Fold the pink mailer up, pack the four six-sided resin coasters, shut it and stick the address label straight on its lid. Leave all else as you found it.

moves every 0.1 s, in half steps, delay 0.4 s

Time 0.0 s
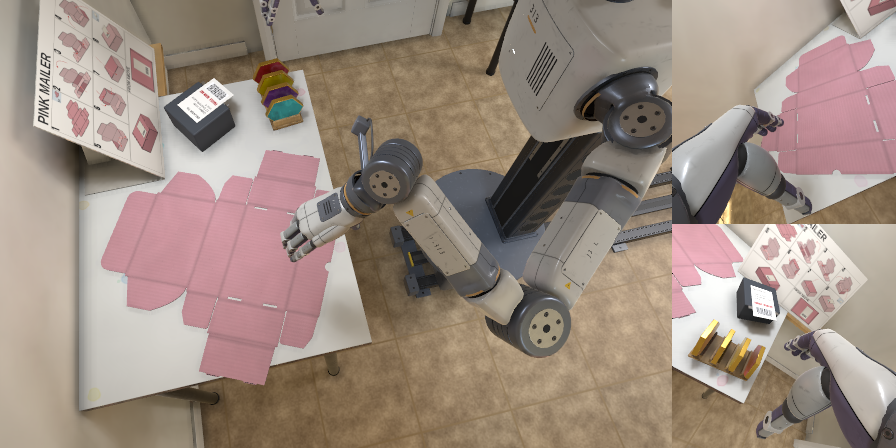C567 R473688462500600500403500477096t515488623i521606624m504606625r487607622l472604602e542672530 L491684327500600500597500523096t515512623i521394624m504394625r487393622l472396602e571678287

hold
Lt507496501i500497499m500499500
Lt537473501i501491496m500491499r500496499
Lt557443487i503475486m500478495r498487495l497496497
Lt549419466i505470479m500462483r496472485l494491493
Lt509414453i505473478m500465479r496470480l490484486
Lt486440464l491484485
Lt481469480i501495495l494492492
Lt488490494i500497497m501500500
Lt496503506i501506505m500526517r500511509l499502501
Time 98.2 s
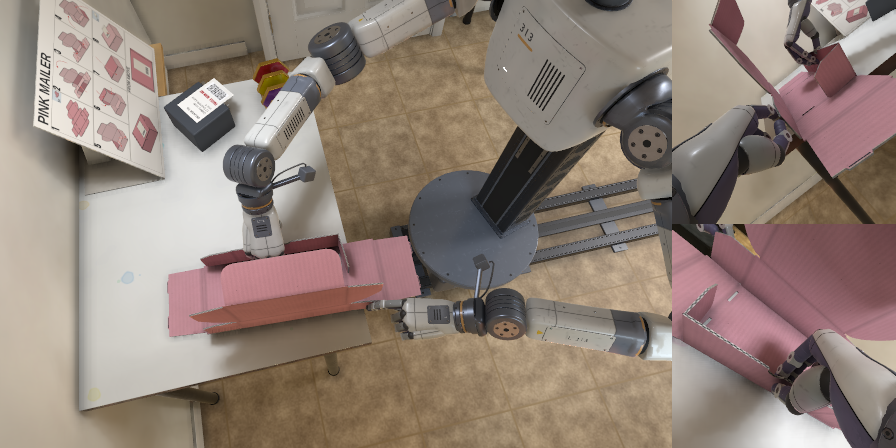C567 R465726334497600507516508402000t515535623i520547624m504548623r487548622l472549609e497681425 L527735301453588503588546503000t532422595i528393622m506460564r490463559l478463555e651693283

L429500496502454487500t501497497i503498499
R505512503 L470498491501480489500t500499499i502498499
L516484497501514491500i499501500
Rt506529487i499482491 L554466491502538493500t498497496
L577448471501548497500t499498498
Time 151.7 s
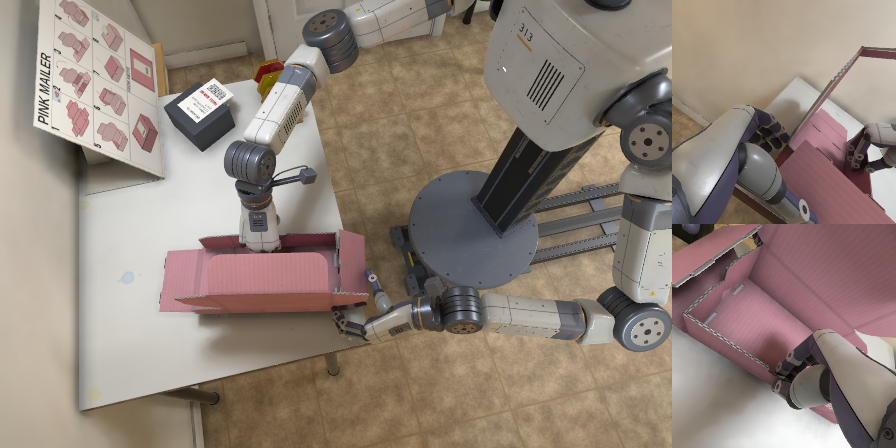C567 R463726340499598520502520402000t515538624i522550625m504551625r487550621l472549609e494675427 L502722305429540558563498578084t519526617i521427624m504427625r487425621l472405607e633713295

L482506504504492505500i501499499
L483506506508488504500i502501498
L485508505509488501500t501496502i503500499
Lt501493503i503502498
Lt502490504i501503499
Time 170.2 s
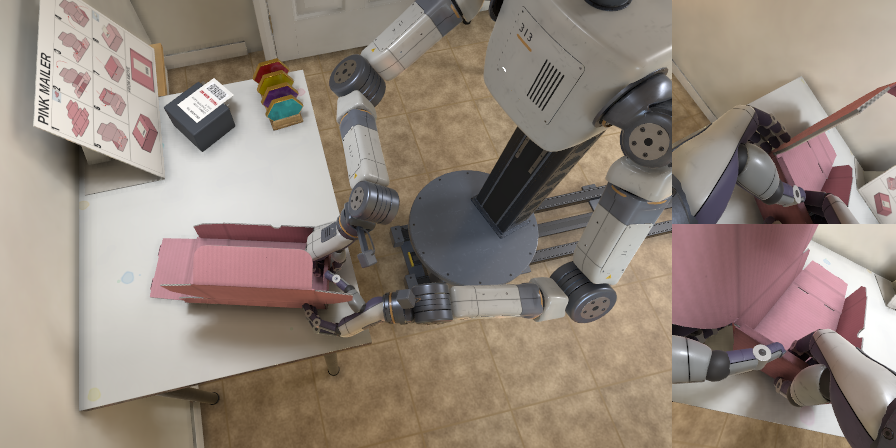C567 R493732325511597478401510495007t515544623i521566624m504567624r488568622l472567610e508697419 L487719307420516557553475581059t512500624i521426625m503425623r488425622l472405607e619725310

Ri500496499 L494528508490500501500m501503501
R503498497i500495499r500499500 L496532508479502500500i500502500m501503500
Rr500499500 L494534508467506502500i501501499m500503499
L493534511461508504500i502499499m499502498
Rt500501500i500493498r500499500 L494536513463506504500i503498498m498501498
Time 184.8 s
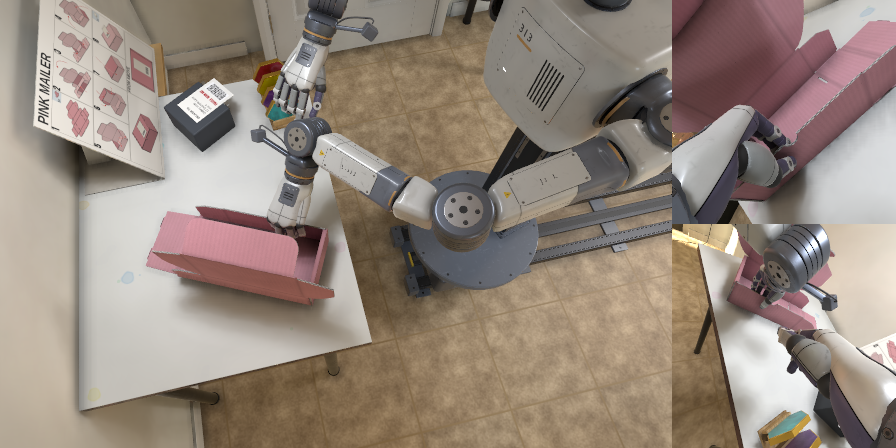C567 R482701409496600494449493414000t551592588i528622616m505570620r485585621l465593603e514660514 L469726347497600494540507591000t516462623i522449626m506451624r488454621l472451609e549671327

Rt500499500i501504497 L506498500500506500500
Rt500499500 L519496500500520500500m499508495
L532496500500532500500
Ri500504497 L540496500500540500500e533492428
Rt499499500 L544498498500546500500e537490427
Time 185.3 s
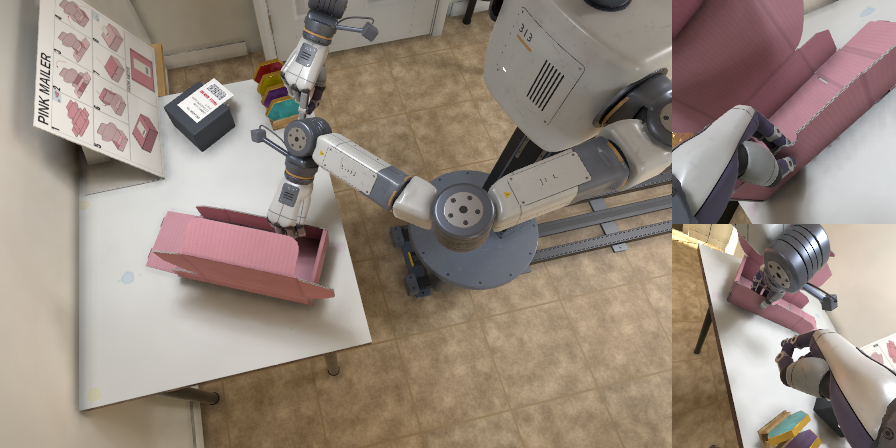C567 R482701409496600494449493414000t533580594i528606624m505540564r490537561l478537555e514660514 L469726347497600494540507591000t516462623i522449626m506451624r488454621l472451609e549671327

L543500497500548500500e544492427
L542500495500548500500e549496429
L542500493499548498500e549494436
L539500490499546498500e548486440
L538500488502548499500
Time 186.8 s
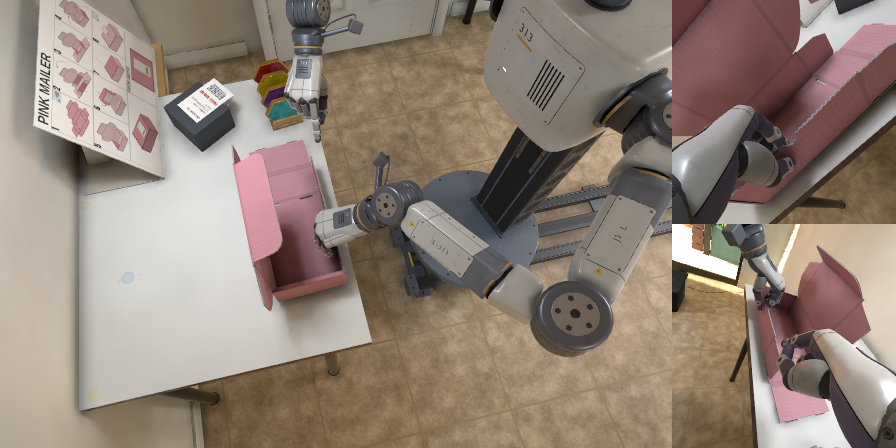C567 R487710405520595476477481405000t532578595i528606624m505540564r490538559l478537555e515663514 L495725341492600500600508499000t515462623i521449626m502452623r488454621l472451609e581665284

R566514491497534530500 L503514497498508494500
R549502497502528527500
R524500496501518516500 L502512499
R511502496503512510500
R514500498503512510500 L499510498499500498500
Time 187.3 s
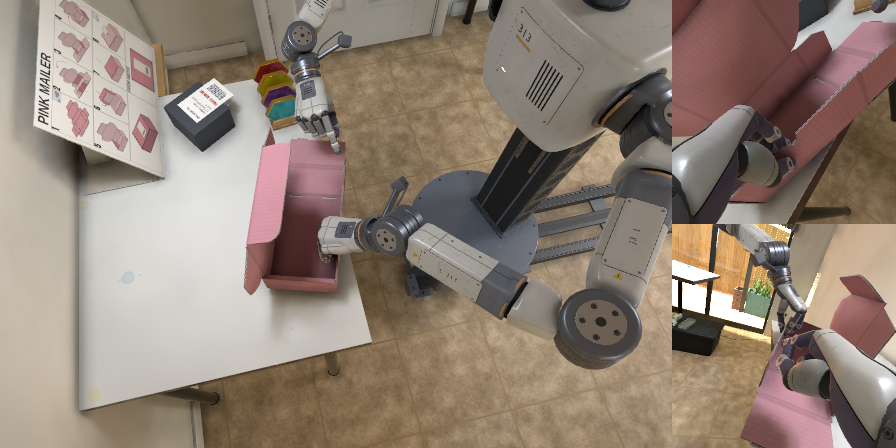C567 R497719399530585457491458410000t532578595i528606624m505540564r490538559l478537555e515674511 L497726337494600502595506470000t515462624i521449626m502453623r488455620l472451609e587660279

R512500498503512510500 Lr500500501
R514500498503512510500
R514502498503512510500
R516502497503510510500 Lr500503498
R518504496503510510500
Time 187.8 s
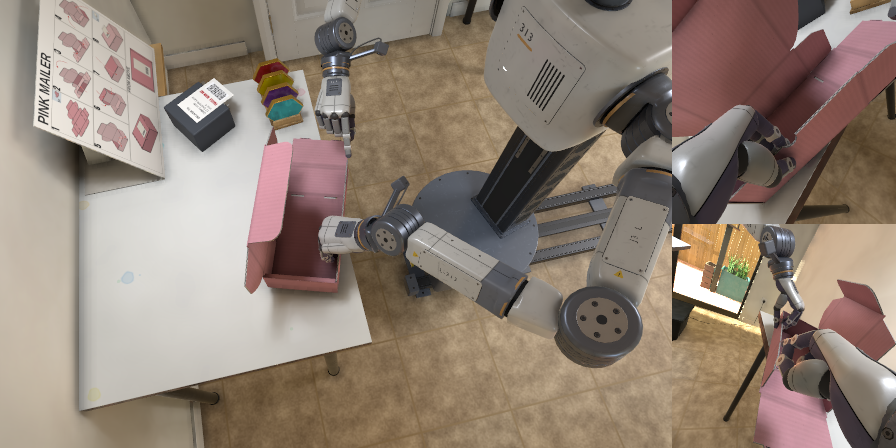C567 R502719398513589456484458411000t532578595i528606624m505540564r490538559l478537555e519666517 L498726337495600501595505469000t515463624i520450625m502453623r488455620l472451609e587660280

R519504494504512511500
R523506493502514512500
R521504493502516512500
R511502496501512510500
hold
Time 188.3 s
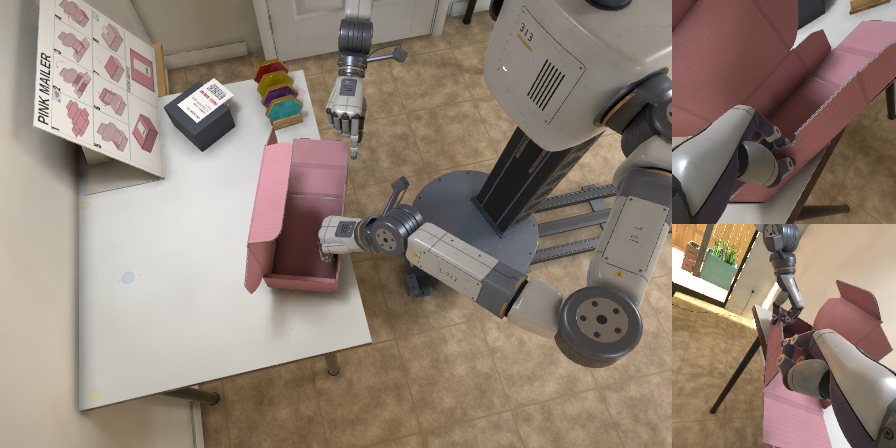C567 R506719398501591458479459411000t532578595i528606624m505540564r490538559l478537555e520665518 L498726337495600501595505469000t515463624i520450625m502453623r488455620l472451609e587660280

hold
hold
Lt501472487m503509494r501501500
hold
R497502499
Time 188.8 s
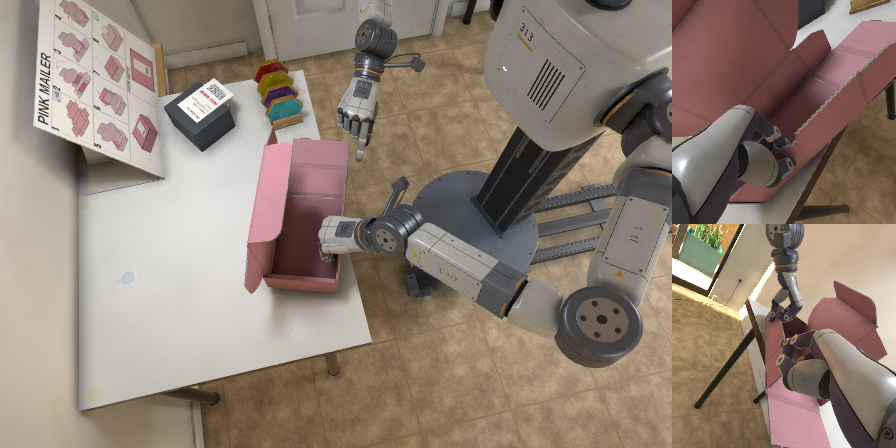C567 R510720397489591460474458413000t532578595i528606624m505540564r490538559l478537555e522670518 L498726337495600502595505469000t515463624i520450625m502453623r487455620l472451609e587660280

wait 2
R500526500497498499500
R500550500497496497500
R490560503
R476550504
R453532505500498500500
R436512504503496501500
R438498497504492501500
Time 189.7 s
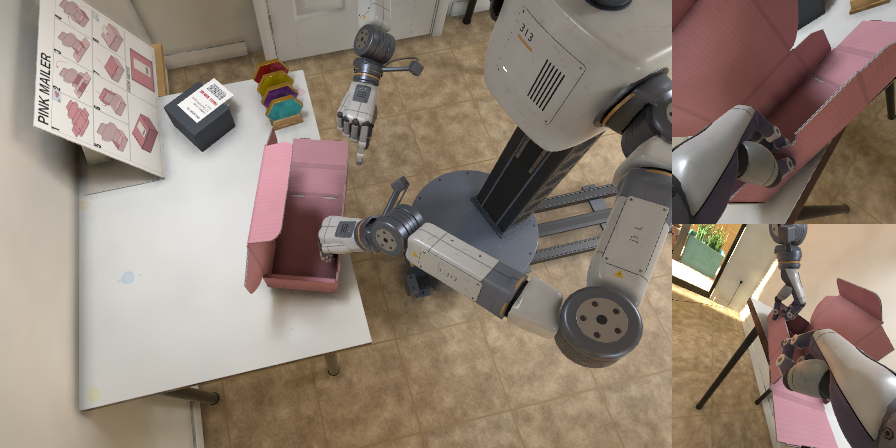C567 R510725397491590458474457413000t532578595i528606624m505540564r490538559l478537555e523672518 L498726337495600501595505469000t515463624i520450625m502453623r488455621l472451609e586660280

R452496488504490501500i500504497
R459496484506488500500i500504497e464478472
R462498481506488500500i500505496
R461498477506486500500i500506495 Lt500472487m503510494
R460494467511478501500e461494458
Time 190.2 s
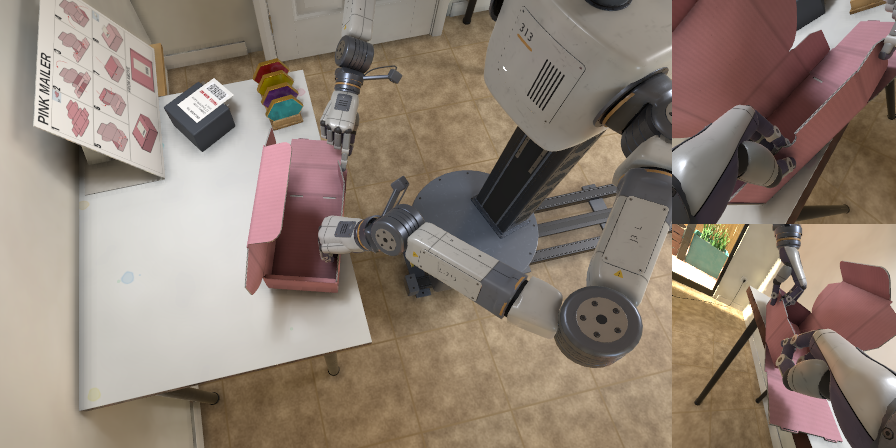C567 R499732398492591459478458412000t532578595i529606624m505540564r490538559l478537555e519671515 L497726337495600501595505469000t515462624i520449625m503453623r488455621l472451609e586660280

R462490455513472500500i499504496e462516447
R467488445513468500500i499505497
R479488435515462501500i500506497
R490486425516458503500i500507497
R509488430513462502500i500500501
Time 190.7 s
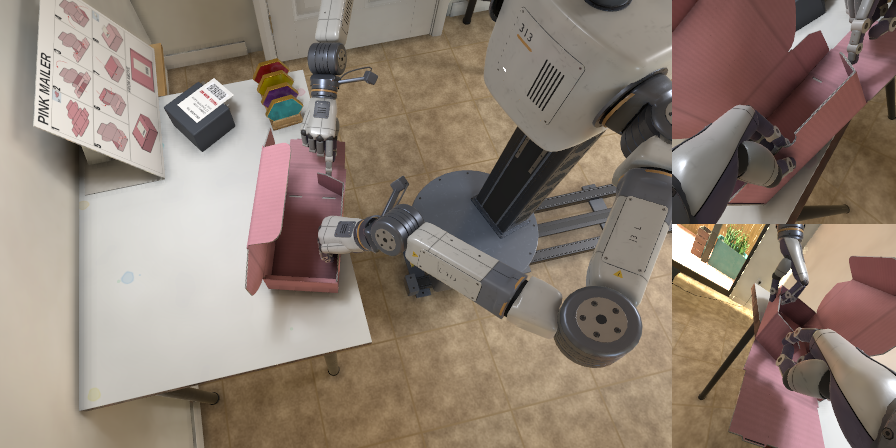C567 R489731393497593464490464407000t532578595i529609620m505540564r490538559l478537555e509666507 L497726337495600501595505469000t515462624i520449625m503453623r488455621l472451609e586660280

R522492444509470501500
R520496470505482503500
R506498492i501499501
R487496523500514500500i501499501
R474488549502534499500i501499501e517470558
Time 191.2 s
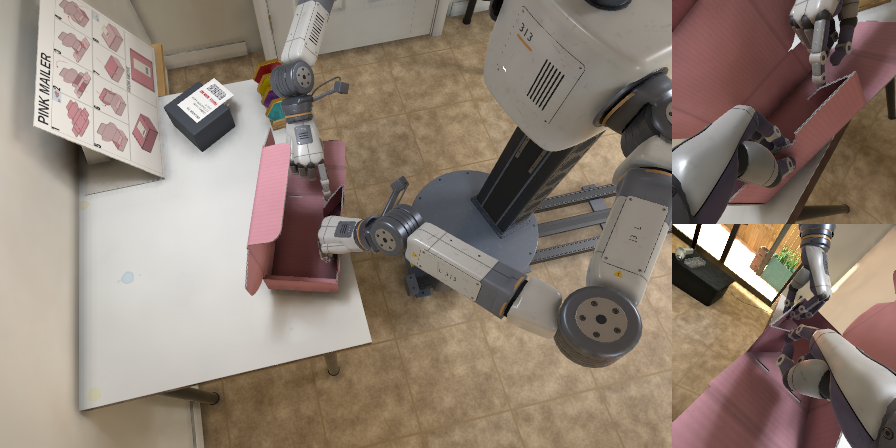C567 R485728379505597476519475405000t532578595i528614617m505540564r490538559l478537555e497672487 L497726337495600501595505469000t515462624i520449625m503453623r488455621l472451609e586660280

R479470570502544499500i501501500e529454583
R491456576500544500500i500500501e540452592
R488466567494530502500e539464576
R472488551489514504500e534490554
R445504545480502502500e534522541
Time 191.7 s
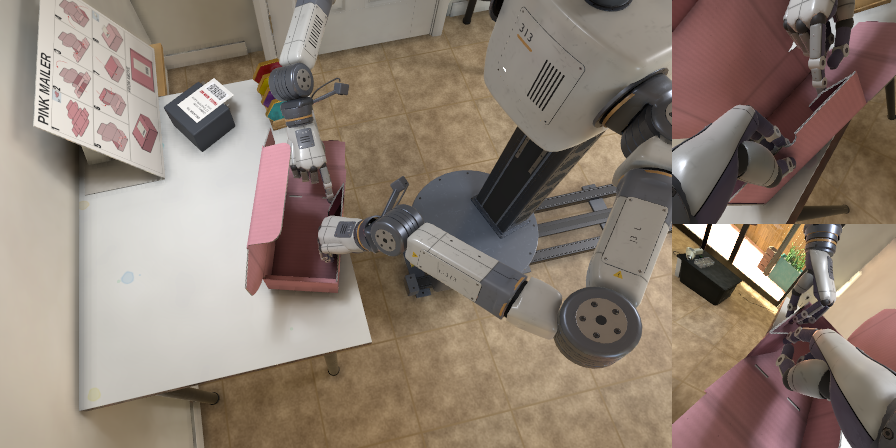C567 R486727376505598479523479405000t532578595i529610620m505540564r490538559l478537555e497670488 L497726337495600502595505469000t515462624i520449625m503453623r488455621l472451609e586660280

R424510550471498501500e537542536
R408516553468494500500e527550519
R396526542478484497500
R394532528487474494500 Lt499473487i499522489r500501499
R411536516495474497500
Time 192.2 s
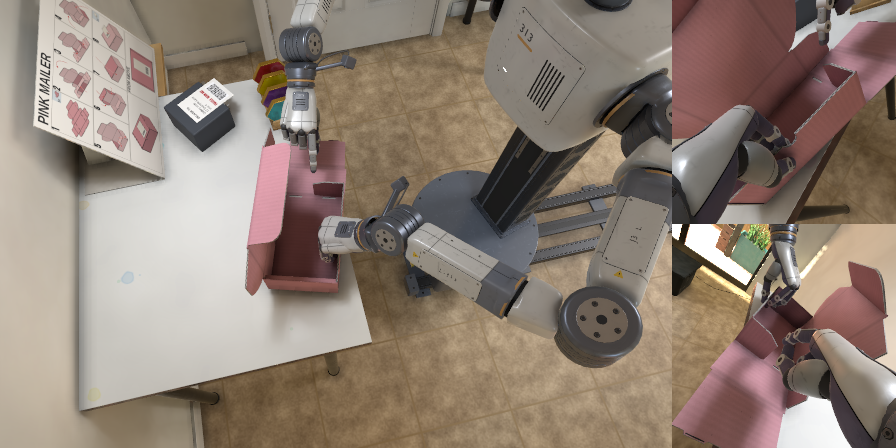C567 R479720394498596471498471404000t532578595i529610621m505540564r490538559l478537555e507665505 L497726337495600502595505469000t515462624i520449625m503453623r488455621l472451609e586660280

R437534512501482502500
R466522507503490503500
hold
hold
hold
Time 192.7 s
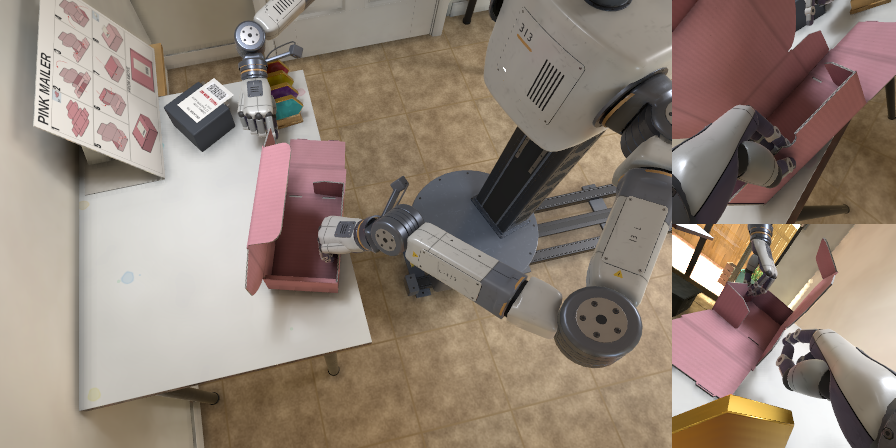C567 R455726404506589455511455411000t532578595i529610621m505540564r490538559l478537555e506678498 L497726337495600502595505469000t515463624i520450625m503453623r488455620l472451609e586660280

R499502498503502501500
R505506488511506501500
R513510477518508503500
R530512476516510503500
R544514481509510501500
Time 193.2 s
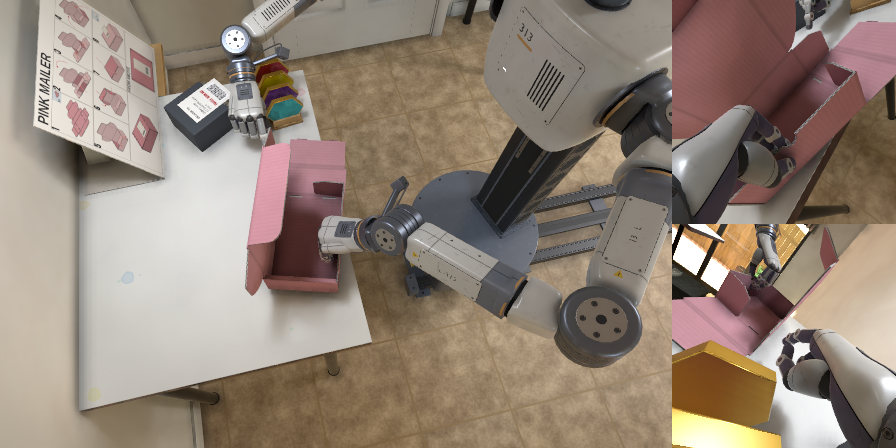C567 R451729405507590457515456411000t532578595i529610621m505540564r490538559l478537555e503680494 L497726338495600501595505469000t515463624i520449625m503453623r488455620l472451609e586660280

R560508491504516501500e521478544
R570502496503522501500e526468553
R573498485500530500500
R568500469497534499500
R555500463497532499500e496466508
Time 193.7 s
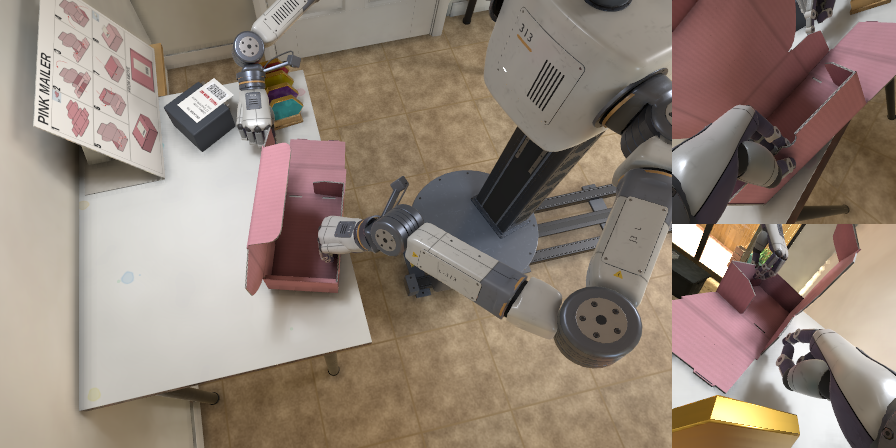C567 R456731401503594466510466407000t532578595i529610621m505540564r490538559l478537555e504678496 L497726338495600502595505469000t515463624i520449625m503453623r488455620l472451609e586660280

R537498465497524499500i502501499e485464494
R522498472499518498500e486480488
R517498474501516497500i502502499e492502490
R515498474503516497500e497518490
R513498475502518499500
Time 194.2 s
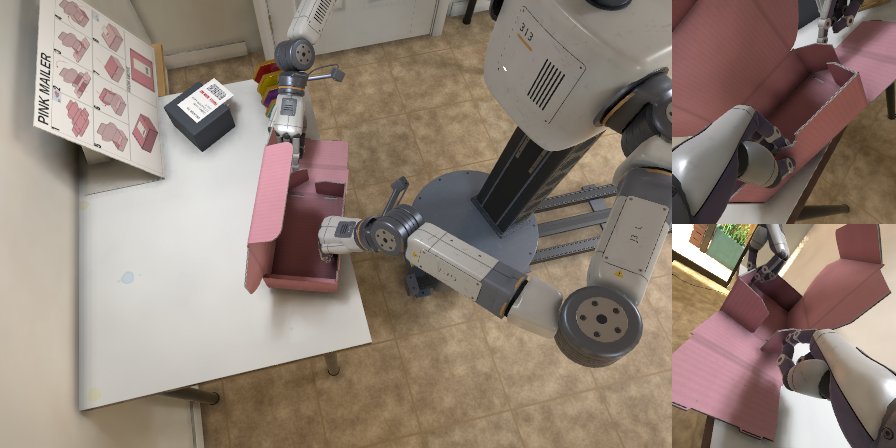C567 R471732397495594467488466407000t532578595i528609622m505540564r490538559l478537555e508669505 L497726337495600501595505469000t514463624i520450625m503453623r488455620l472451609e586660280

R513498475502518499500i501502499
R508500461504528499500
R501500439504542499500i500503499
R490498432501552502500
R477498442499550504500
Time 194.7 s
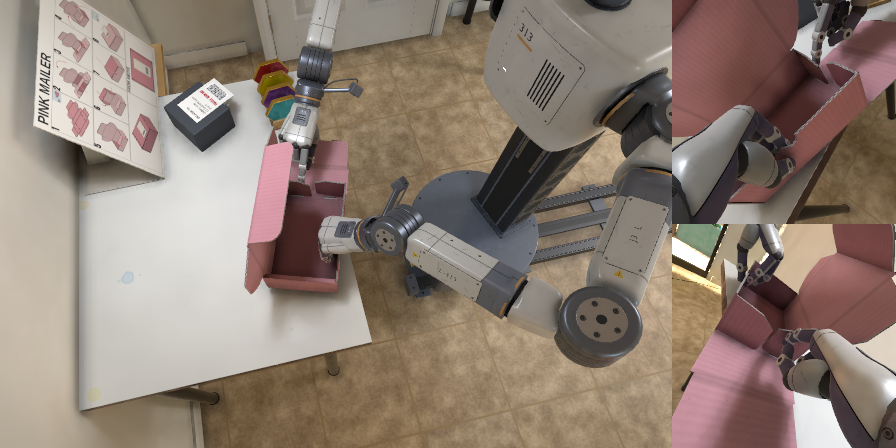C567 R477731390491594468473467410000t532578595i529609621m505540564r490538559l478537555e506670503 L497726337495600501595505469000t514463624i520450625m503453623r488455620l472451609e586660280

R477500463499538504500
R486502483
R506498511503492501500
R523490537502468499500i499500500 Lr500500501
R523478558501454497500
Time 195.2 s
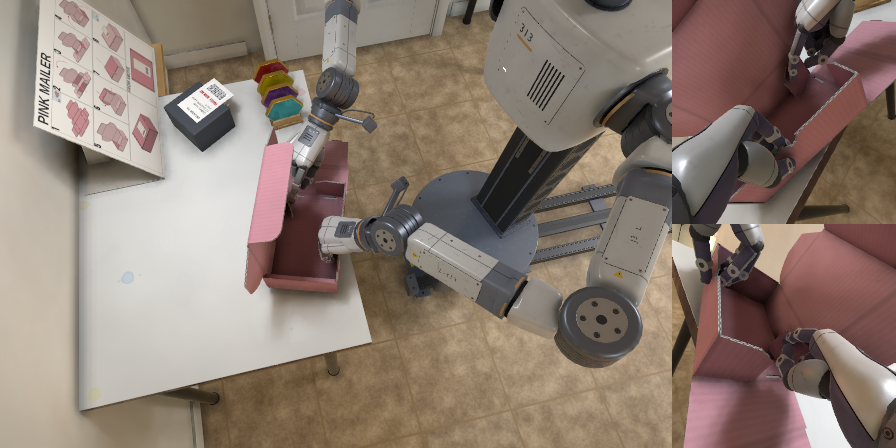C567 R477730377482595474445468423000t532578595i529610621m505540564r490538559l478537555e505688490 L497726337495600501595505469000t514463624i520450625m503453623r488455620l472451609e586660280

R512464568501450497500
R504460564499458498500 Lr501502498
R510476549496474501500i500499500e519438551
R520500536492492507500e526476540
R535516524489502512500
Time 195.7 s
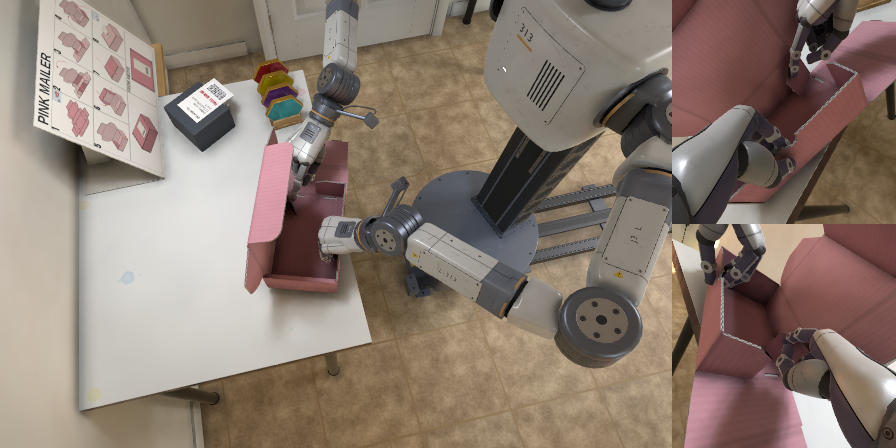C567 R479728381483595474451469419000t532578595i529611621m505540564r490538559l478537555e506682496 L497726337495600501595505469000t514463624i520450625m503453623r488455621l472451609e586660280

R545522521487508517500
R549524522485510520500 Li499521489m502510493r500501500
R549524522483510520500
R549526520484510522500
R552532517483510525500 Lt499472488m500507496
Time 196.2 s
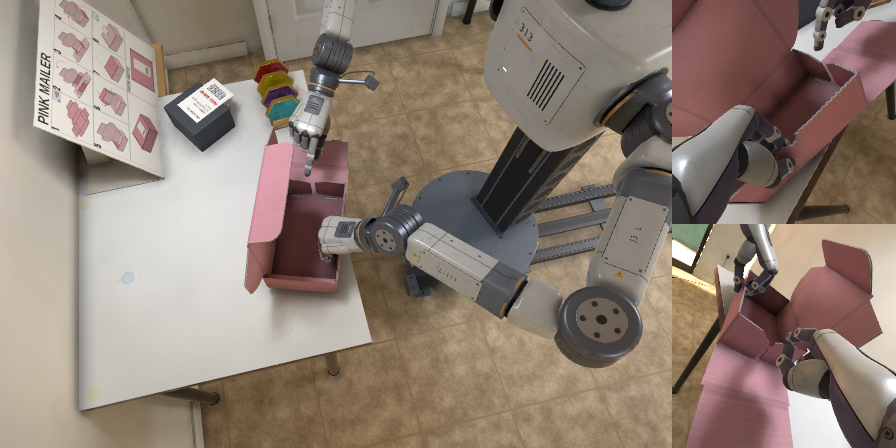C567 R482724392485593468468465412000t532578595i529610621m505540564r490538559l478537555e512671509 L497726337495600502595505469000t514463624i520450625m503453623r488455620l472451609e586660280

R556536516483510526500
R556538517483510526500e571560517 Lt500472488m501508495
R554542516483510525500 Lt500472487m503511492
R549554514478512524500
R546564512476512525500e571568492 Lm502510494
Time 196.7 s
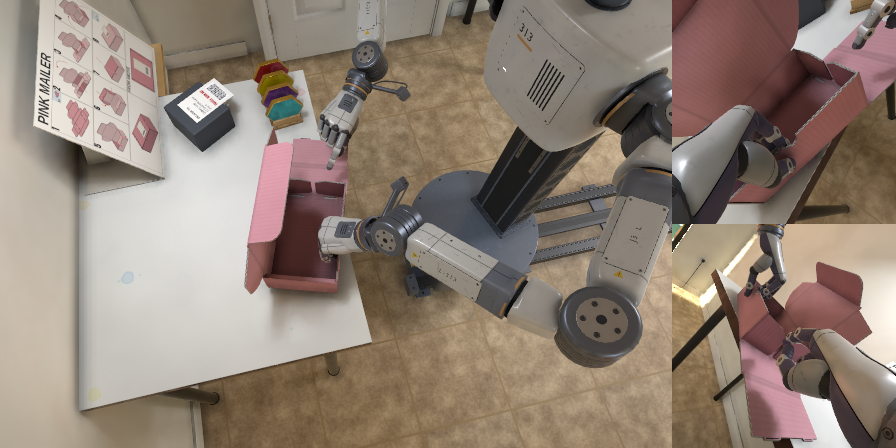C567 R494730396466584458469448421000t532578595i529610621m505540564r490538559l478537555e525682516 L497726337495600501595505469000t515463624i520450625m505453623r488455621l472451609e586660280

R546568512476514523500e544558479 Lm501509495
R530572509466520513500e533562464
R509580510451528499500 Lm501508495
R499576511451528491500 Lm499505497
R502558514461524490500
